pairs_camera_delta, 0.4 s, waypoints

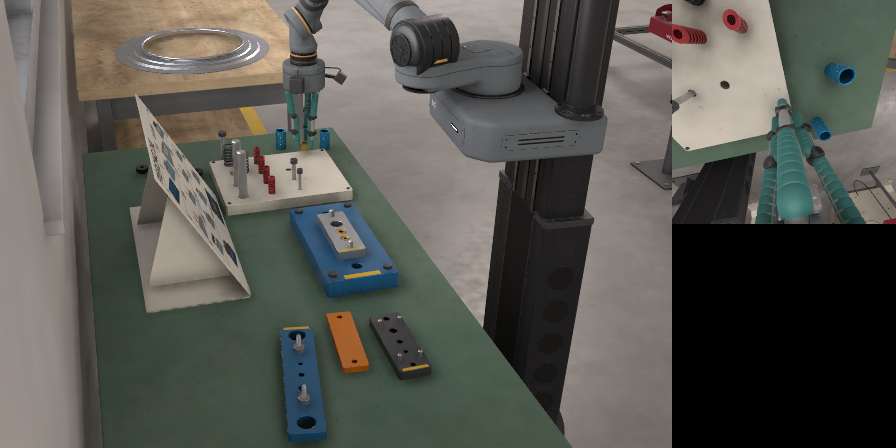R -77 -205 2066, -1 88 48, -73 -33 60, 23. Base. Camera 879, 1 -88 -48

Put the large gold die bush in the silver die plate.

position x=+10 y=-19 z=-68 rotation rx=+0.0 ry=-0.4 rz=-0.1 grip=-5 | base forward=+0 left=+0 turn_left=+0.0
